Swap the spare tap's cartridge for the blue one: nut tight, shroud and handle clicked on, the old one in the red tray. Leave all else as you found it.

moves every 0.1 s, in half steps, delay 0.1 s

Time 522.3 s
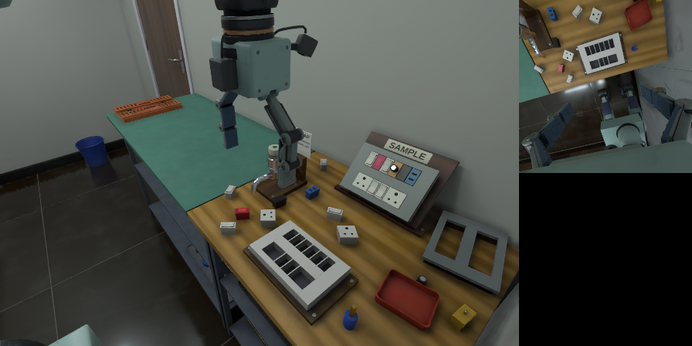C534 R498559341499600500560501420138e434505281

hold
B501502500
B505507500
B510514500
B515521500
B518526500
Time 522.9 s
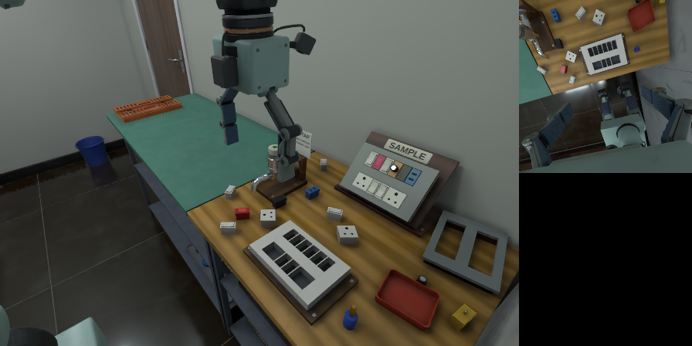C534 R498559346499600501560501420138e434505285

B520530500
B522533501
B523533501
B523532500
B521530500
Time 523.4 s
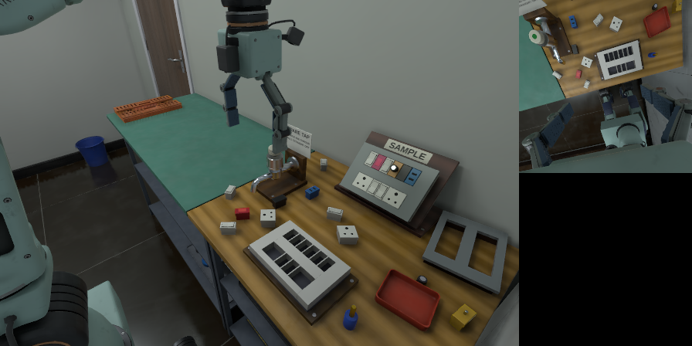C534 R497559367499600500560501420138e433505305

B518526500
B515521500
B510515500
B506509500
hold
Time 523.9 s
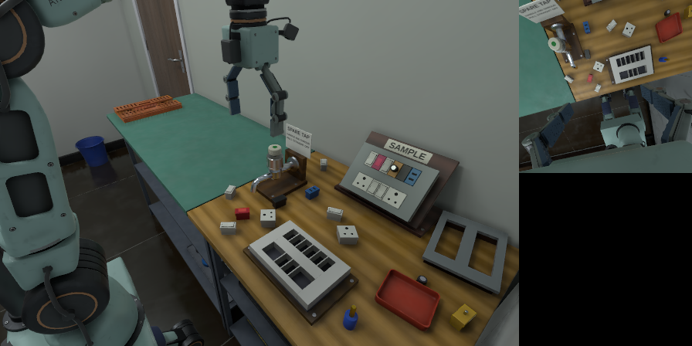C534 R496559382499600500560500420138e433505321

hold
hold
hold
hold
R500496500
R500486500e500486500
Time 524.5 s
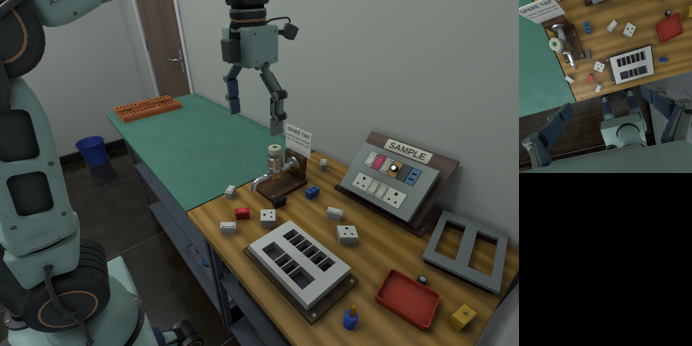C534 R496559382499600500560501420138e433505322

R500472500e500470500
R500458500e500460500
R500448500e502458502
R500450500e502458502
R500460500e500458500
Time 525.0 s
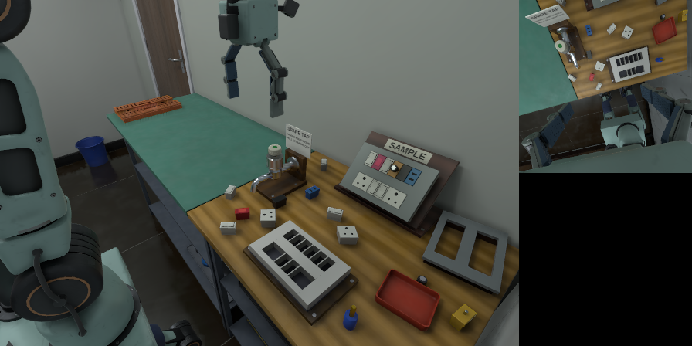C534 R496548382499600500560501420138e433497322

R500462500e500458500
R500458500e500458500
R500458500e500458500
R500462500e500458500
R500472500e498460498
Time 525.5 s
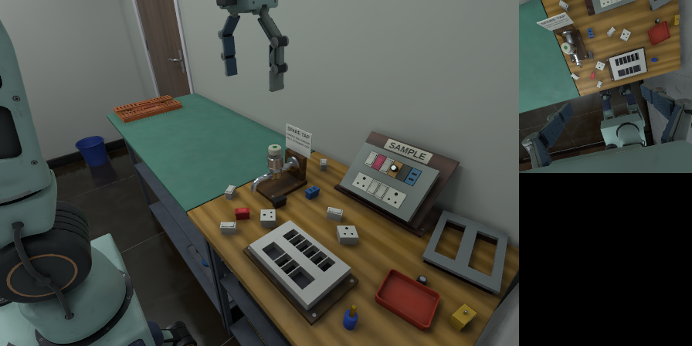C534 R496537382499600500560501420138e433486322

R500486500e498474498
hold
hold
hold
hold
R497512514
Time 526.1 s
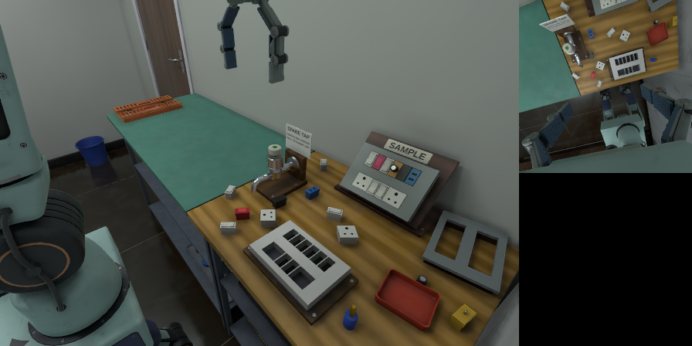C534 R496534382499600500560501420138e433480322

R496528530
R493548550
R492564564
R490570572500498498500
R490572574
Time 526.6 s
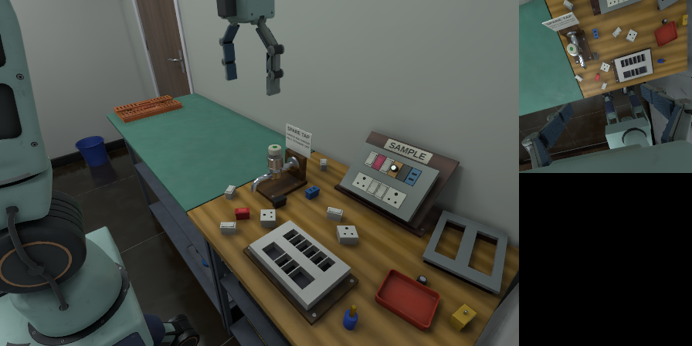C534 R495544392499600500560500420138e437481326

R490572574
R490570570
R493556558502498500500
R493540542
R497524524
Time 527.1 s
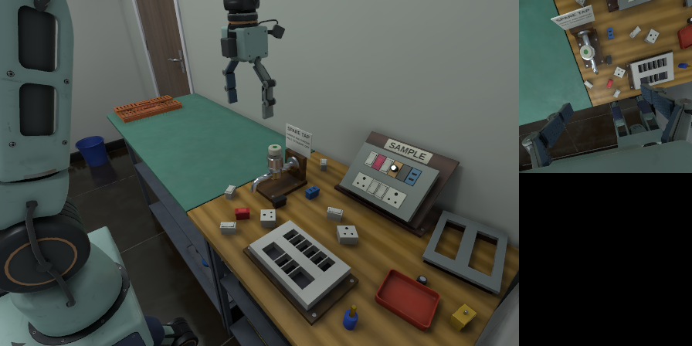C534 R492563411500600499561500421138e445485337

R497512514
R500504506
hold
hold
hold
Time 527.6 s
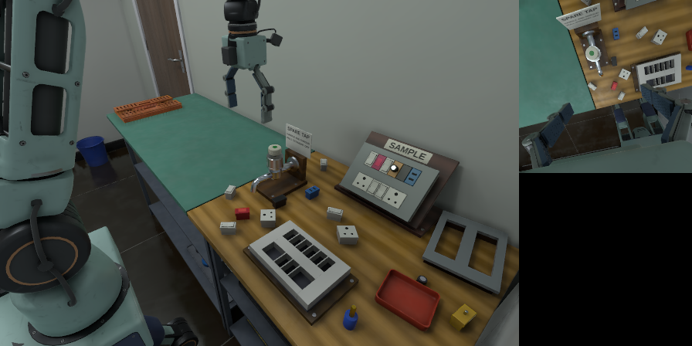C534 R492567414500600500561500421138e447486339

hold
R511510511500500500460
R523522523500500500460
R540538540500500500460
R549548553500500500460
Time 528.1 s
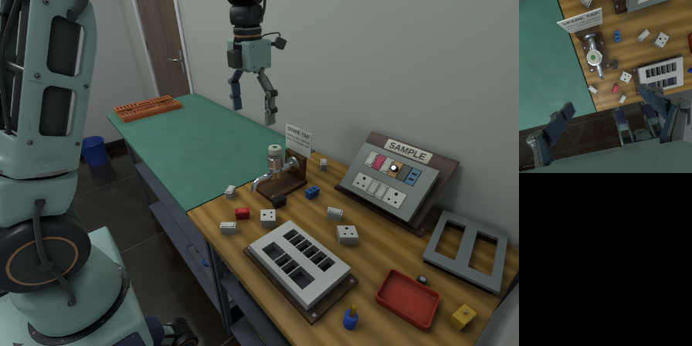C534 R495570418500600500561500421128e449488341

R555558557500500500460
R553562557500500498460
R541556545502500498471
R528546530
R515532515
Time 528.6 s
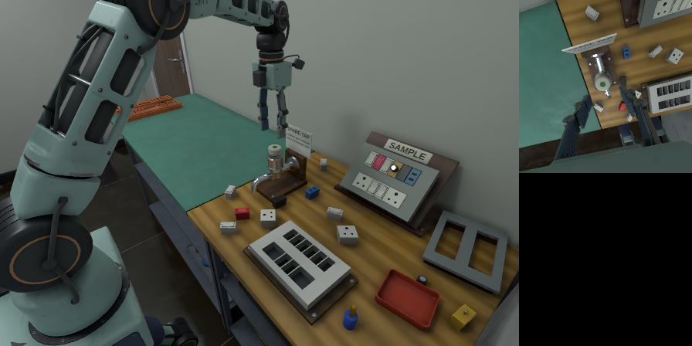C534 R508586431499600499561500421065e462501356

R506518508
R502506502
hold
hold
R500500500
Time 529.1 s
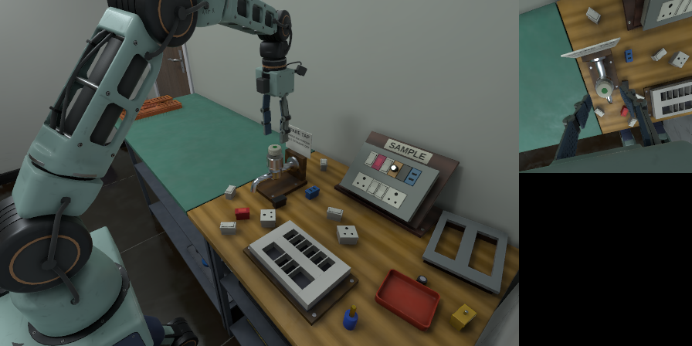C534 R510589433500600500561500421065e464504358

R500502500500500500493
R500514500
R502530502
R502544502
R500550500
R500542500
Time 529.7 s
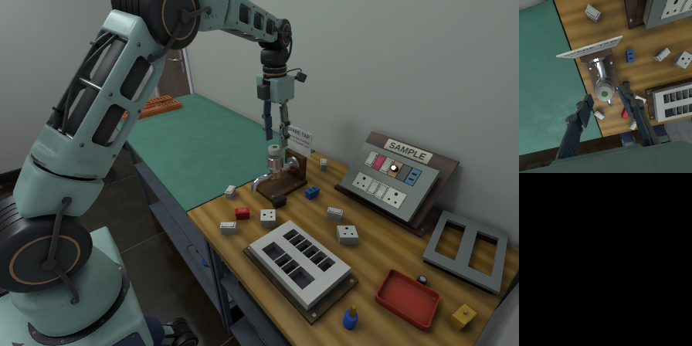C534 R510595433500600500561500421058e465505359

R502530500
R502516500
hold
hold
R500500498500500500460
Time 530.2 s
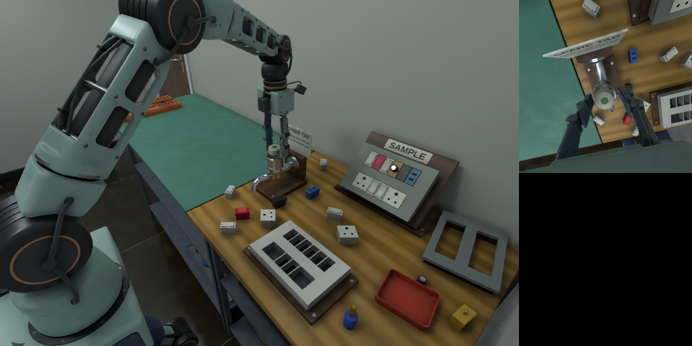C534 R510602433500600500561500421058e466506360

R500500500500500500460
R500500500500500500460
R498500500500500500460
R502500494498502500460
hold
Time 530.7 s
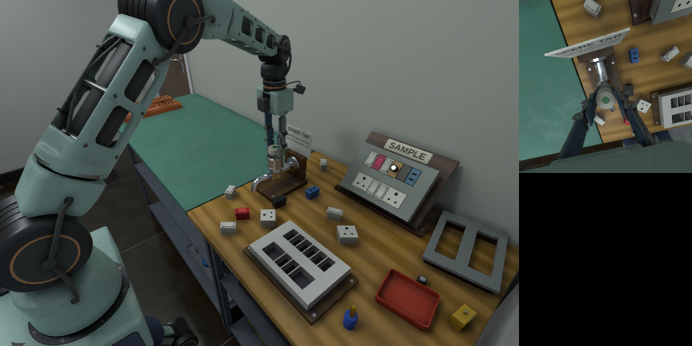C534 R510602434500600501561501421040e466506360

hold
hold
R502488496
R502478498
R500466498
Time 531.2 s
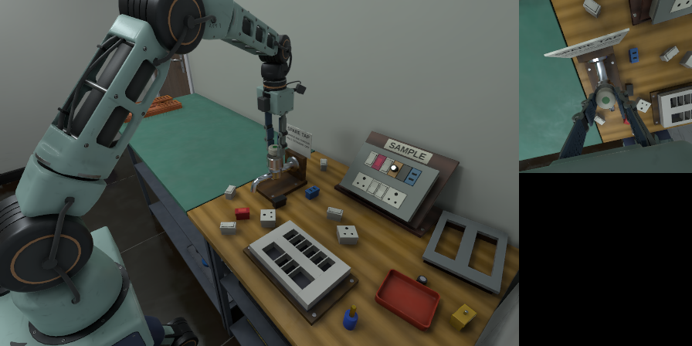C534 R510601433500600500561500421040e466506360

R500472500
R500484500
hold
R500500502
hold
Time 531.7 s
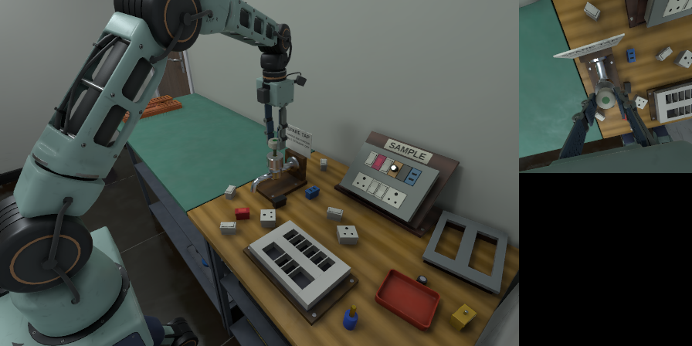C534 R510596434500600500561500420040e465505360

R498498500
R486490503
R468480506
R437480510
R413488517
R401494520
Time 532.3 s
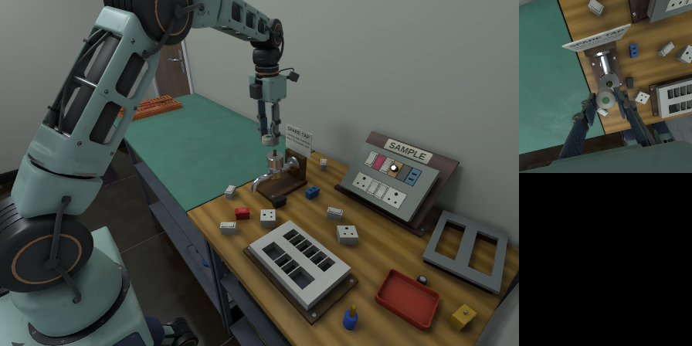C534 R502593435500600500561500420040e461502359

R399498520
R397502518
R397506518
R401522518
R409540517
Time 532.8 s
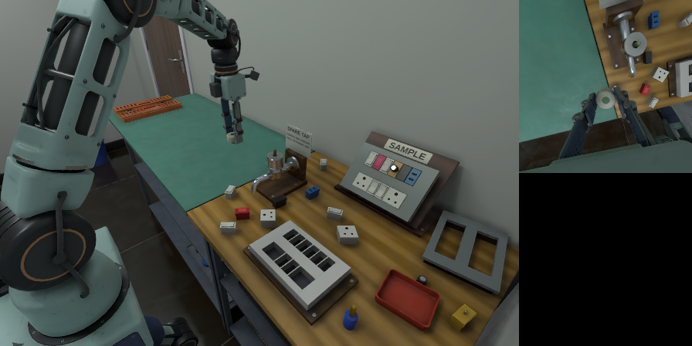C534 R474593440500600500561499420040e450497360

R425562515
R443580513
R461592510502500500500
R476598507
R486600503e514534535
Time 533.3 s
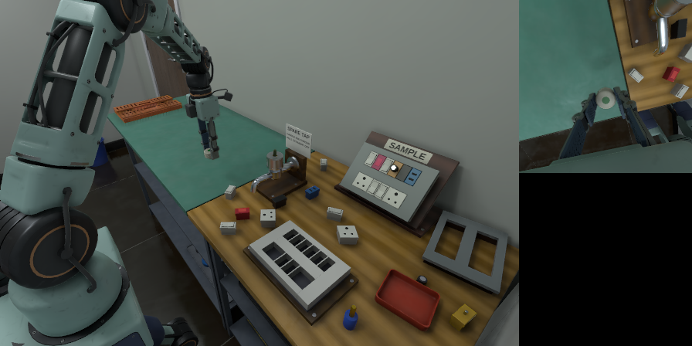C534 R455611444500600499560499420040e445500367

R496596502
R500576500
R500550500502498500500
R500524500
hold
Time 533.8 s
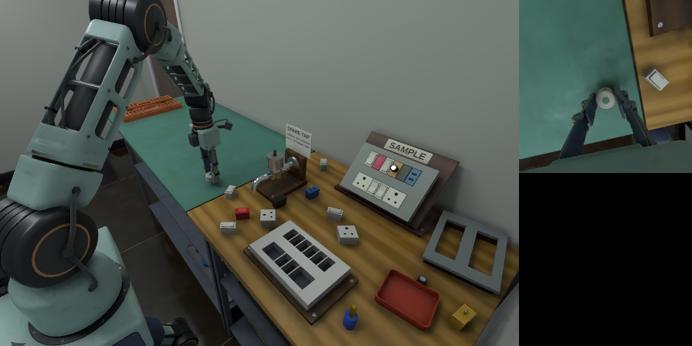C534 R454634444500600500561500421040e448509375

R500498500
hold
R500500500
R500504500
R500508500
R500510500
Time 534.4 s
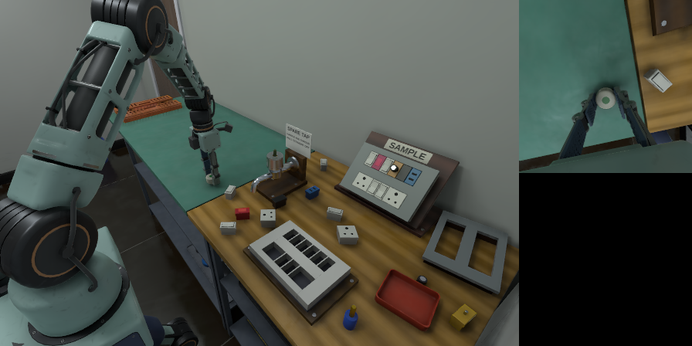C534 R454635444500600500561500421040e448509376

R500510500
R500500500
hold
hold
hold
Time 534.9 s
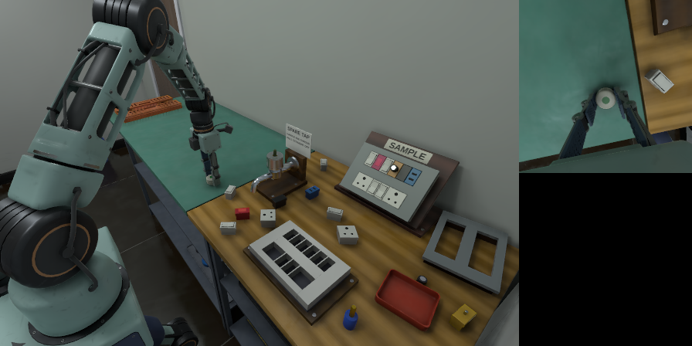C534 R454636444500600500561500421040e448510376

hold
hold
R500500500500500500517
hold
hold
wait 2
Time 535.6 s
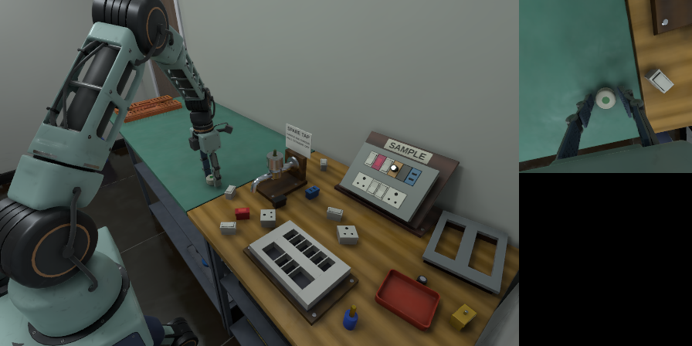C534 R454636444500600500561500421057e448510376

hold
R500482500500502500500
R500460500500502500514
R500434498500506500500
R502416498500510500500
R506404498500514500500
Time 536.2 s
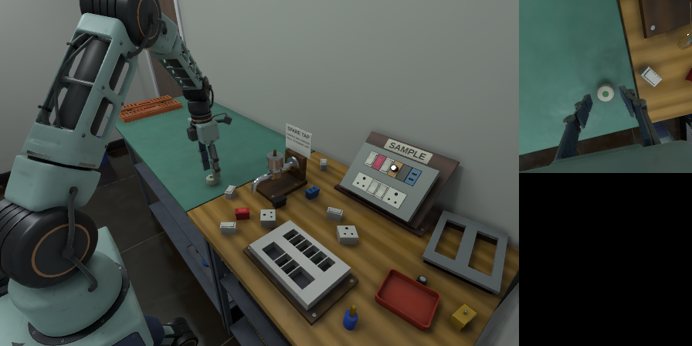C534 R454625444500600500558500419069e447506373

R512402497500514500500
R522406495498512500500
R535410492498512502500
R555424489500514502500
R573442486500514500500
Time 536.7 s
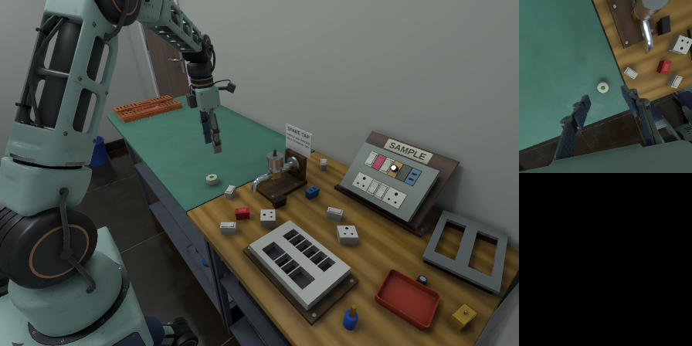C534 R460599443500600501548501412071e444497363

R587466483498512500500
R595486484498512500500
R597498484500512500500
R599502482500514500500
R599504480500514498500
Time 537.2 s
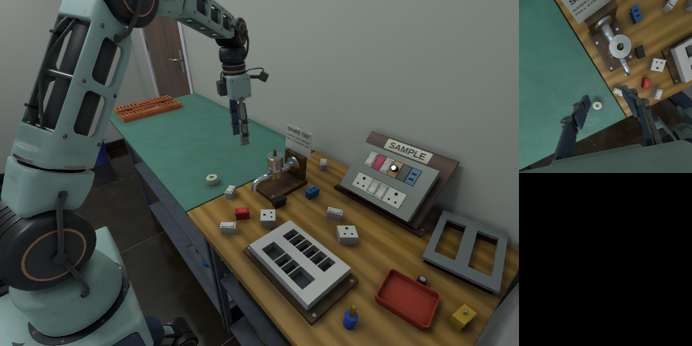C534 R485592438500600500536500407071e451498360

R597508482500512498500
R591522483500512500500
R579540487500512500500
R547562493500514498500
R514574499500514498500
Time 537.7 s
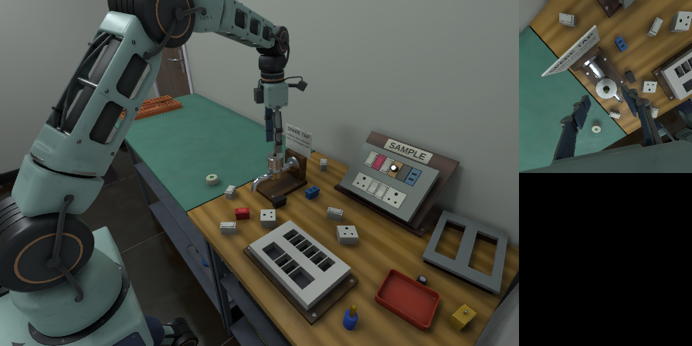C534 R510599434500600500524500403071e462505362

R498562502500512498500
R498542500500510498500
R500520500502506500500
hold
R500500500500500500500
